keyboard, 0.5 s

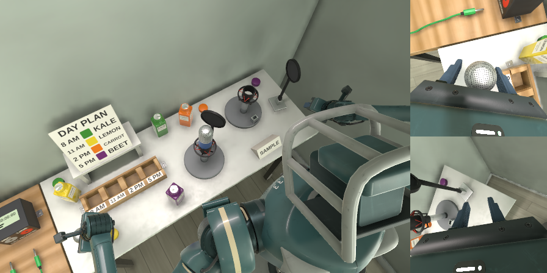R 437 893 558, -8 82 57, 92 28 -28, 41. L -379 958 89, -51 86 -6, -9 2 100, 72. Base. Camera 1040, 2 90 43, 100 -2 0

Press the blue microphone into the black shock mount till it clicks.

L> a4 f7
